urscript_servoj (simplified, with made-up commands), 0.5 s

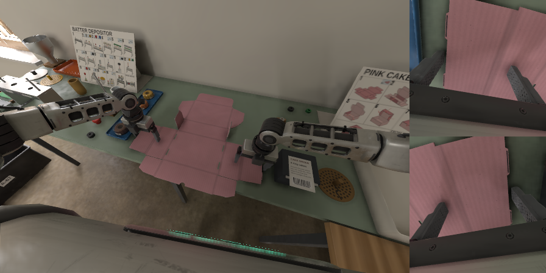R joints 66 38 -99 103 66 -71 78, 383 -132 18, 0 2 -100, -13 -99 -3, 104. L joints 54 55 -76 85 73 -72 21, 447 331 19, -1 -3 -100, -14 -99 3, 104. Torso joints 472. Base. Head 9 54. Camera 112 11 536, 58 9 -81, 15 -99 0
right: servoj([1.1523, 0.6554, -1.7240, 1.7922, 1.1457, -1.2374, 1.3584])
right: rq_move(13)
left: servoj([0.9404, 0.9684, -1.3258, 1.4826, 1.2689, -1.2531, 0.3751])
left: rq_move(14)
set_torso([0.472])
set_base([0.000, 0.000, 0.0000])
set_head([0.1549, 0.9387])

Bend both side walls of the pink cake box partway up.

right: servoj([1.1940, 0.7062, -1.6646, 1.8766, 1.2182, -1.2126, 1.3502])
right: rq_move(23)
left: servoj([0.9691, 1.0166, -1.2651, 1.5574, 1.3884, -1.3069, 0.3609])
left: rq_move(24)
set_base([0.000, 0.000, 0.0001])
